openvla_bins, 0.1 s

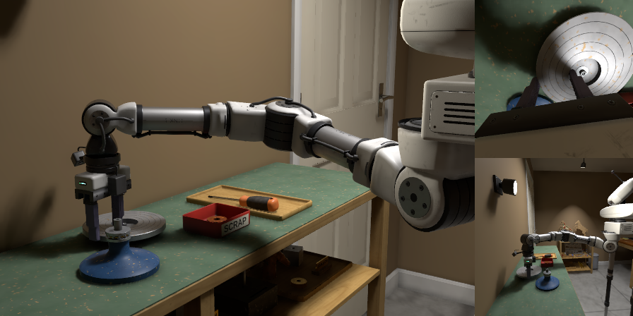R -261 141 1148, 1 98 21, 48 -18 86, 58. Base. Camera 405, -1 -98 -21

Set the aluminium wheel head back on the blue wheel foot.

128 124 127 129 127 127 105 128 128 128
